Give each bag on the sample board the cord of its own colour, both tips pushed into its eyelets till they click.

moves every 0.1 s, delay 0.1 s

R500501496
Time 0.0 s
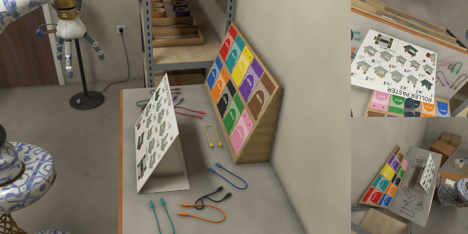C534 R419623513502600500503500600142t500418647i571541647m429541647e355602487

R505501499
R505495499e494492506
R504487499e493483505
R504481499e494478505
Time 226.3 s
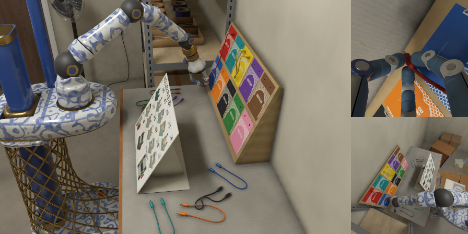C534 R535718648537593505592462513009t500486646i512504647m489504647e455613609

hold
hold
hold
R498488502499496498500
R496476504497490495500
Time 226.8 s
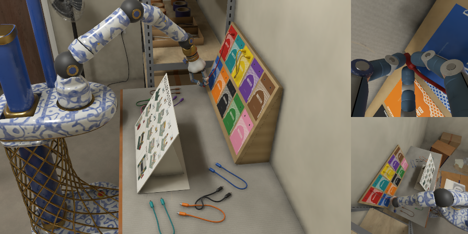C534 R535719648537593505592463512009t500486646i512504647m489504647e455613610

R494467505493480490500
R494462507491471486500
R493460508490469485500
R493460506491472485500
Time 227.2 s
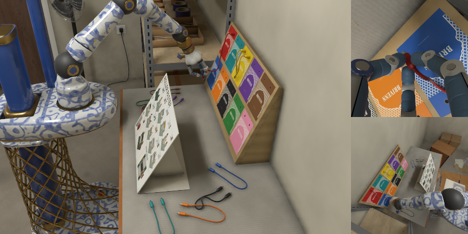C534 R533705651548587510577452542009t500486646i512504647m489504647e447603608

R493460507492474486500
R494460507491475486500
R494460507491475486500
R494460507491475485500
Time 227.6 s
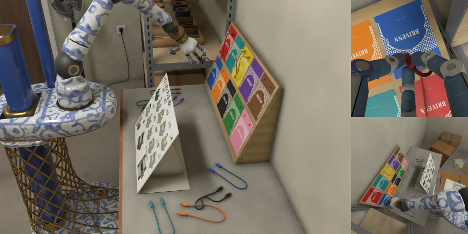C534 R530686654561576522540447574009t500486646i512504647m489504647e436591604

R495461506491476485500
R495461507491476485500
R495460507491477484500
R495461507491477484500
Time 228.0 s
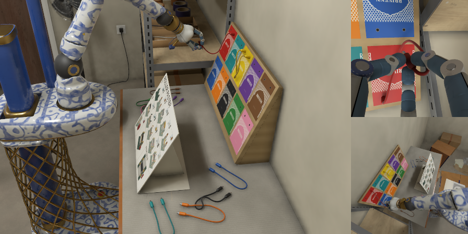C534 R528668658566565536497454589009t500486646i512504647m489504647e429584597

R499465507490478484500
R506471505490479485500e510498470
R515480506488480485500e528507462
R525486505487480484500e542519458
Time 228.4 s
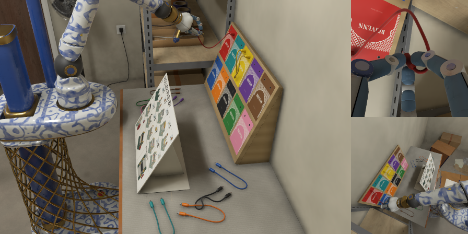C534 R527653661567556550457474586009t500486646i512504647m489504647e428581587

R534492505485479483500e553532457
R540495504484479483500
R543500503489485487500
R540505503494492492500
